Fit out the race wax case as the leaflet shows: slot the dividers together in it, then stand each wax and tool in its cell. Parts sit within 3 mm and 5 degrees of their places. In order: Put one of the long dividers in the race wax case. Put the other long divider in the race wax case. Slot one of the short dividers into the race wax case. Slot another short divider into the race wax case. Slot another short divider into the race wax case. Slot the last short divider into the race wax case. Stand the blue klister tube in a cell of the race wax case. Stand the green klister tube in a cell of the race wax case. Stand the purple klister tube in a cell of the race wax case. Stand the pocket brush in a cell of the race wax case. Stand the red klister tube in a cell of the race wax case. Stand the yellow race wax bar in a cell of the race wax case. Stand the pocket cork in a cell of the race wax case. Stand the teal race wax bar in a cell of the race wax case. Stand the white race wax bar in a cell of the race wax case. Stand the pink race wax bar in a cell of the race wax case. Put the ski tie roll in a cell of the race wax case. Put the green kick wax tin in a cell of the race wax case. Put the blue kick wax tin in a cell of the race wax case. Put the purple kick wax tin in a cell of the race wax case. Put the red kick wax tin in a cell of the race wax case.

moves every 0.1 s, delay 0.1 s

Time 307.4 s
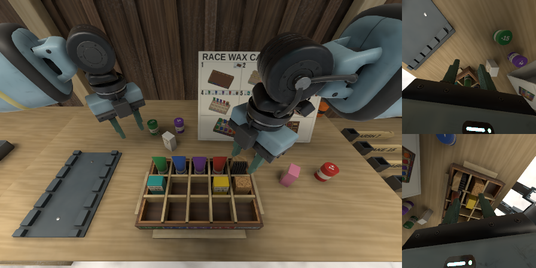C547 R527575295494600497557501418043e606519282 L451578324500600500576501564043e388534281 E500547

R561504507502483497500e541513466 L539508515500487500500e535502518
R557507506502483497500e537515466 L531510511501490500500e528503513
R547513505502486497500e529515471 L520512507501494499500
R534518504502491498500 L510511504
R518519503501495499500 L502508501
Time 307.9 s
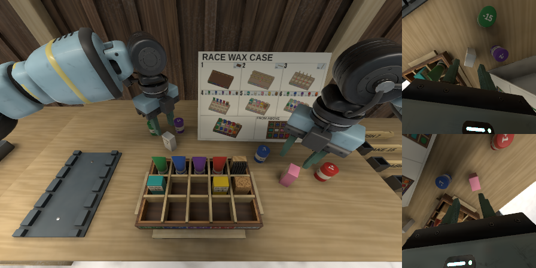C547 R560579299499600500580501440043e629528262 L471584331500600500560500580043e405536291 E500547

R506516501 L500502500500500500500
R501510500
hold
hold
hold
